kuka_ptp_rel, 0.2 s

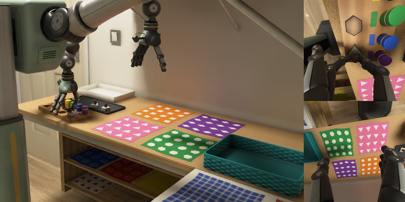R joints 161 64 -145 130 -84 27 54, 380 -363 1110, 0 1 -100, 1 100 1, 126, tips 0 -75 145, 23 74 147, 0 74 147, -23 74 147. L joints 91 16 -120 132 -67 -19 11, 292 74 844, 1 -1 -100, 98 -20 1, 11, tips 0 17 144, 23 -86 142, 0 -11 146, -23 -81 144. Torso joints 761. Base. Camera -724 -1275 1373, 75 60 -28, 64 -77 3

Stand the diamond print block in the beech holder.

L: PTP_REL {A1 -0.33, A2 0.06, A3 -0.24, A4 -0.35, A5 0.19, A6 -0.31, A7 -0.43}
L: GRIP(0.0)
